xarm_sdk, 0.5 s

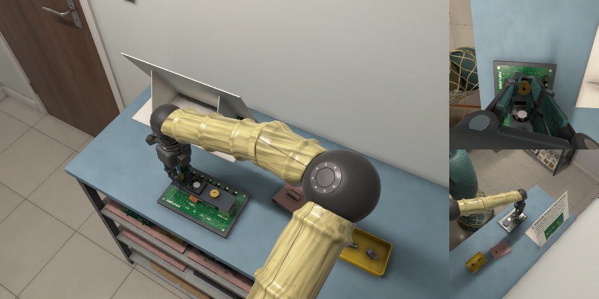R 693 -18 86, 0 0 -100, 86 -51 0, 21. Base. Camera 129 -306 997, 59 15 -79, 22 -98 -3
arm.set_servo_cartesian([692.9, -17.7, 85.9, -179.7, 0.1, 59.2])
arm.set_gripper_position(156)
base.move(0.0, 0.0, 0.0)

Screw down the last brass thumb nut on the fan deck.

arm.set_servo_cartesian([691.9, -17.1, 84.6, -180.4, 0.2, -4.8])
arm.set_gripper_position(0)
